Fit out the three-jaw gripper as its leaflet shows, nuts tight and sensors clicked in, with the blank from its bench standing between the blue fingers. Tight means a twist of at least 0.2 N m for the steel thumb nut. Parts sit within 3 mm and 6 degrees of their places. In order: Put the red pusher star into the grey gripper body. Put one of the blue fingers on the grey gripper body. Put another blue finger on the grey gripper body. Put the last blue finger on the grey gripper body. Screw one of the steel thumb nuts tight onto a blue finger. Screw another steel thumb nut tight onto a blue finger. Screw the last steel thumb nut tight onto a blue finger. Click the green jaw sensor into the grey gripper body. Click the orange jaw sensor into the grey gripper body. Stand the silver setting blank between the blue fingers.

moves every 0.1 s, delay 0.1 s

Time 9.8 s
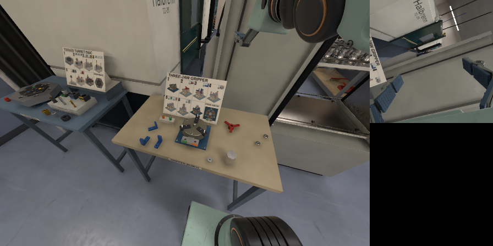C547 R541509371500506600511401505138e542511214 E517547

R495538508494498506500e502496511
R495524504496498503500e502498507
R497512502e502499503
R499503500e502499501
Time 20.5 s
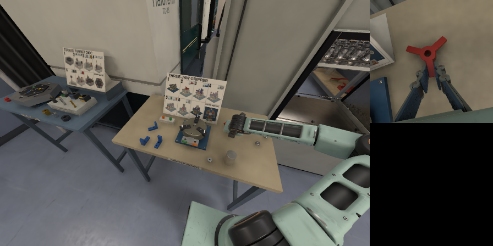C547 R573660384522583551592500461015e618571292 E517547

R498486500
R490477498500499500500e496489500
R479472497
R463472494501498499500
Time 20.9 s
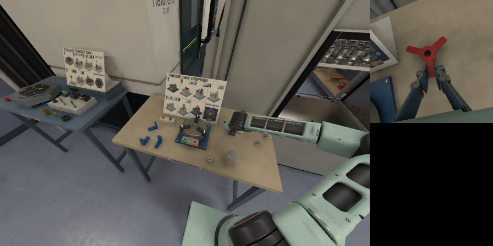C547 R571654384521583551592500461015e617568291 E517547

R450473492501498499500e480483522
R443475491500498499500e476485528
R440476491500497500500e472485530
R439476490500497500500e469484530
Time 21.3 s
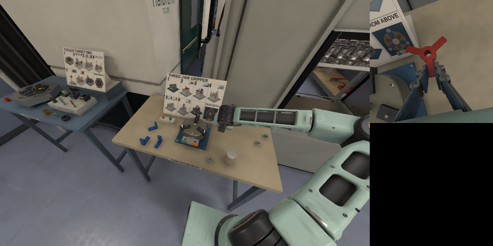C547 R555644381521583552593500463015e609560300 E517547

R441476490500497500500e466485529
R441476491501497500500e462486528
R443479492501497500500e460487526
R453488493e465492522
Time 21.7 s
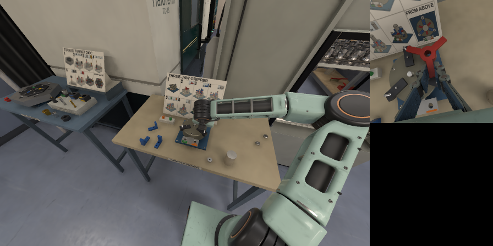C547 R525632376518582554595500468015e593553313 E517547

R466497495e474497517
R482504497500499500500e488501510
R493507498
R499506499
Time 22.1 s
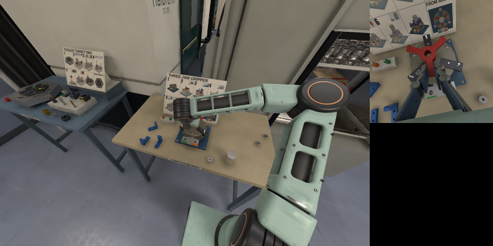C547 R509629374518582554595499470015e581551320 E517547

hold
hold
hold
R501500501
R502501501
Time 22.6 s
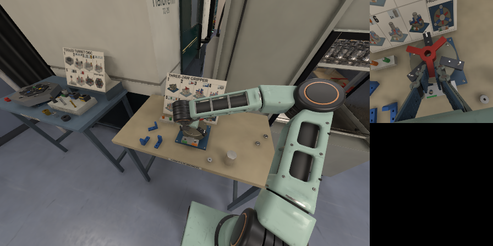C547 R509631373518582554595499470015e581552321 E517547

R504503501
R504505501
R502508501
R500510500
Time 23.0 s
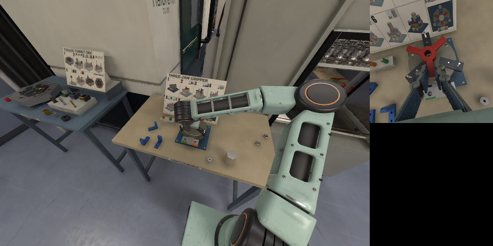C547 R510632374518582554595499470015e582553321 E517547

R500512499
R500513500
R500511501
R500505500
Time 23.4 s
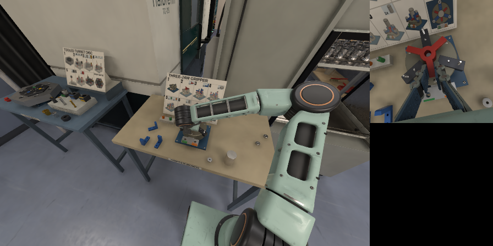C547 R510638374518582554595499470015e581555322 E517547

R500502500
hold
hold
R500501500500500500521
hold
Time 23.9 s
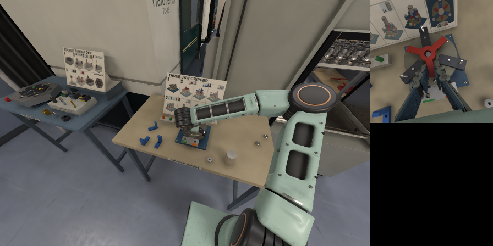C547 R510639374518582554595499470015e581555323 E517547

hold
hold
hold
hold
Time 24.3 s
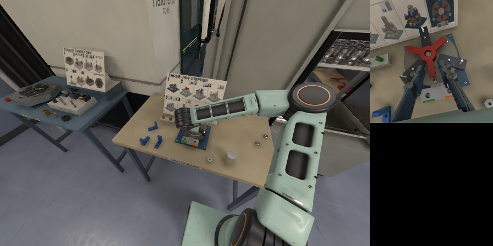C547 R510639374517582554595499470036e581555323 E517547

R500497499
R499492496e502499498
R495486493
R489481489
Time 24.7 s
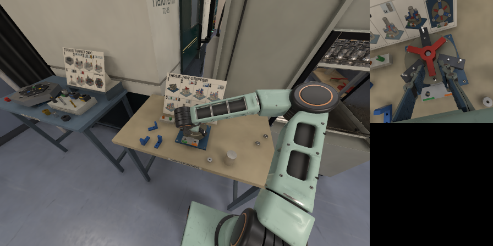C547 R510637373517582554595500470036e581555322 E517547

R477483487
R464491487500501500500
R452500488e453502522
R444506488500502500500e444509525
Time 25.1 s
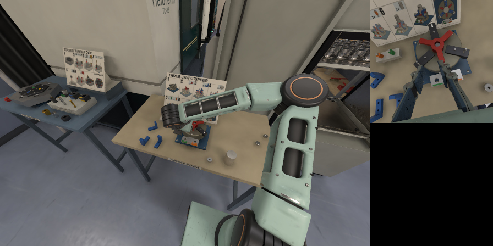C547 R498631367518582554595500469036e573551324 E517547

R440509489e438509521
R439509489500501500500e436510515
R441508488500501500500e439512510
R439509488500501501500e439514506
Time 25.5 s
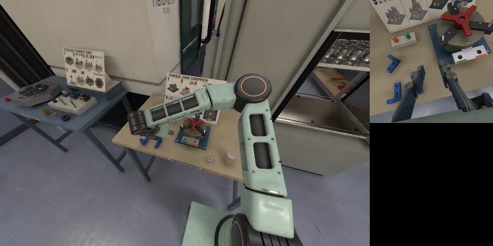C547 R475634363519582554594499467036e546555333 E517547

R439509489500501501500e440515501
R440509489500501501500e440516496
R444510489500501501500e446516492
R451512490e453516490
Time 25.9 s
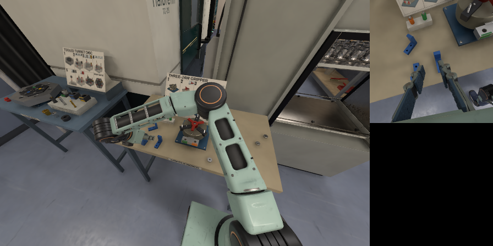C547 R445639357521582553593499464036e519562334 E517547

R465511494501500501500e468513492
R480509497
R492507499
hold
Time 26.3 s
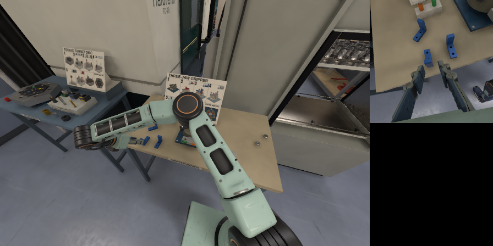C547 R432644354522582553593499463036e502567330 E517547

R500500500500500501500
hold
R500500500
R499503503500500500506
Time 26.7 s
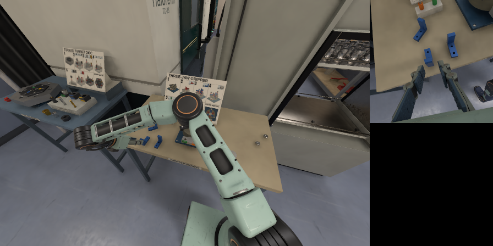C547 R432644354521582553593500463036e502568330 E517547

R499509507500499500500
R500517511
R503525516499499500500
R504525516
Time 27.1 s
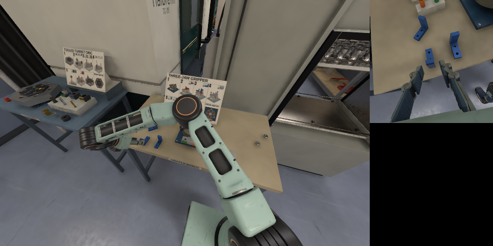C547 R431649358520582553593500464042e502570331 E517547

R504519512
R503511507
R501505504
R500501501
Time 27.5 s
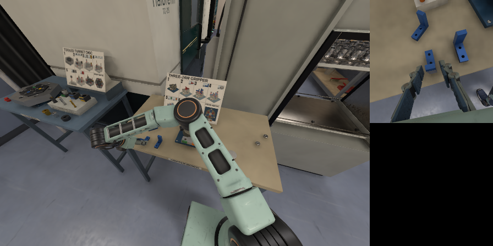C547 R433657362520583552594499465042e503574332 E517547

hold
hold
R500500500500500500460
R500500500500500500460
R500500500500500500460
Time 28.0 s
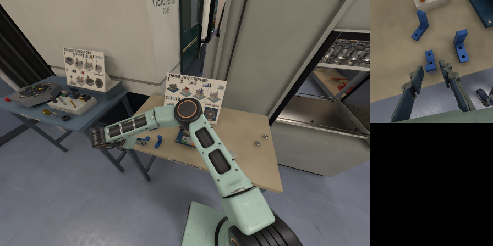C547 R433657362520583553594500465040e503574332 E517547

hold
hold
hold
R500496500
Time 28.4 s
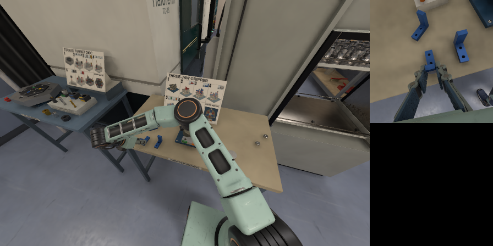C547 R433657363520583553594500465021e503574332 E517547

R500491500
R505482501e508494502
R513473504e516486503
R525469509e527478504
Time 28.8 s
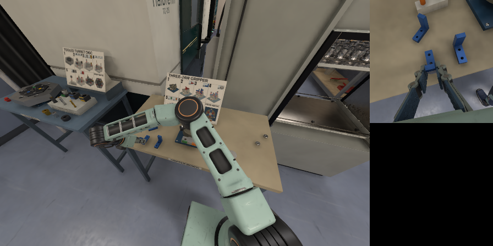C547 R434653363520583553594500465021e505573333 E517547

R538468513500499500500e540476506
R547470516
R551470518
R552470518500500499500
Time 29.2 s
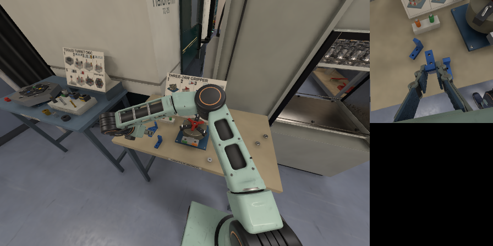C547 R446640367519583553594501466021e522562335 E517547

R554470518500499499500e554479494
R554472519e554483491
R554475519500500499500e552485488
R555480519501499499500e552488485
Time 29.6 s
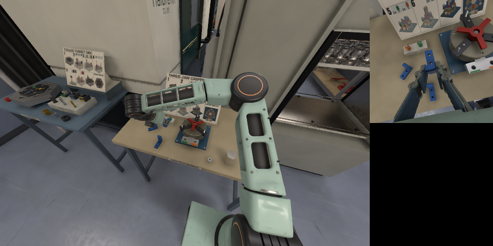C547 R472626376518583553595500468021e546553332 E517547

R556488519e551494484
R558495520e550498482
R559499520500499500500e548501480
R550504517e540504483
